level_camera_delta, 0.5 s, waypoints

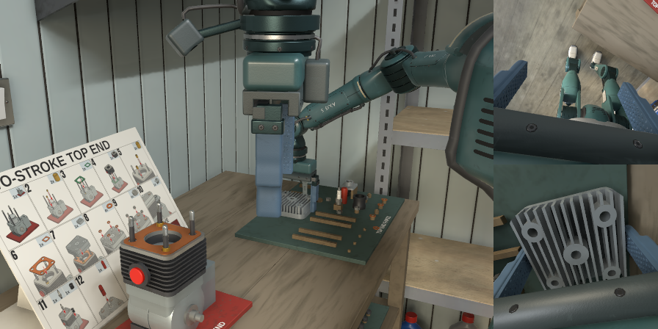R 118 489 1255, 0 100 1, -89 0 46, 105. L 28 157 465, 0 100 0, 17 0 99, 110. Base. Camera 516, 0 29 96, 100 0 0

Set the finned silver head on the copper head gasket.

R499487499500500501489 L500500500500500500500 B500500500
